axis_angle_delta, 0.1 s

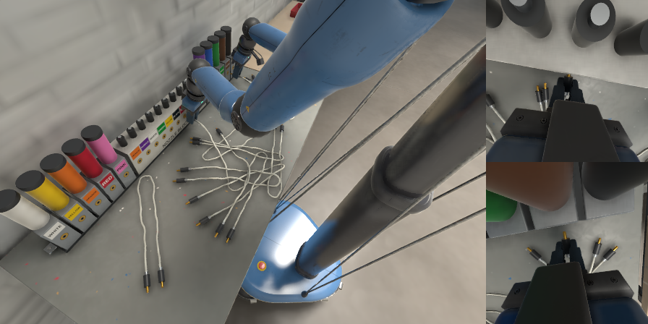R 559 -397 907, 27 1 -96, 4 -100 0, 14. L 558 -42 904, 27 2 -96, 4 -100 0, 14. Base. Camera 99 460 1507, 25 -55 -80, -88 -47 5

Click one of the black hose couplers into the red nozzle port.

right position: 0.0 0.0 0.0; gripper: 0.0
left position: 0.6 0.0 0.1; rotation: -0.32 -0.94 -0.09 0.1; gripper: 0.0
base: 0.0 0.0 0.0
